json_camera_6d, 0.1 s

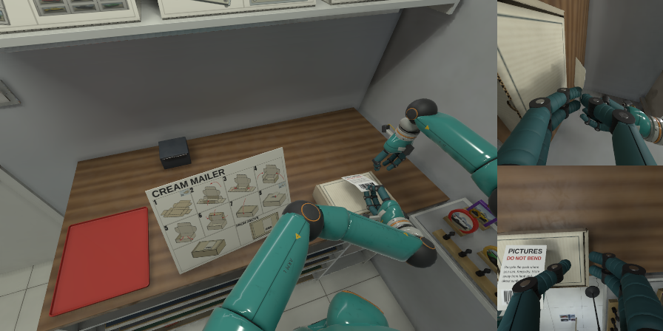R 484 2 807, 0 65 76, 96 -22 19, 26, tips 0 -22 146, 12 21 146, -12 21 147. L 402 84 737, -2 -53 85, -9 -84 -53, 0, tips 0 9 146, 12 -5 146, -12 -6 147. Base. Camera 1605, 1 -65 -76
{"right": {"position": [0.484, 0.002, 0.807], "rotation": [-0.289, -0.725, 0.625, 0.957, -0.217, 0.191], "gripper": 0.026, "thumb": [0.000, -0.022, 0.146], "index": [0.012, 0.021, 0.146], "middle": [-0.012, 0.021, 0.147]}, "left": {"position": [0.402, 0.084, 0.737], "rotation": [-0.996, 0.081, 0.030, -0.085, -0.845, -0.528], "gripper": 0.000, "thumb": [0.000, 0.009, 0.146], "index": [0.012, -0.005, 0.146], "middle": [-0.012, -0.006, 0.147]}, "base": [0.000, 0.000, 0.000]}

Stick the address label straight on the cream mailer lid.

{"right": {"position": [0.484, 0.002, 0.808], "rotation": [-0.289, -0.725, 0.626, 0.957, -0.217, 0.191], "gripper": 0.026, "thumb": [0.000, -0.022, 0.146], "index": [0.012, 0.021, 0.147], "middle": [-0.012, 0.021, 0.147]}, "left": {"position": [0.403, 0.086, 0.740], "rotation": [-0.996, 0.088, 0.024, -0.087, -0.844, -0.529], "gripper": 0.000, "thumb": [0.000, 0.004, 0.144], "index": [0.012, 0.000, 0.143], "middle": [-0.012, -0.001, 0.145]}, "base": [0.000, 0.000, 0.000]}
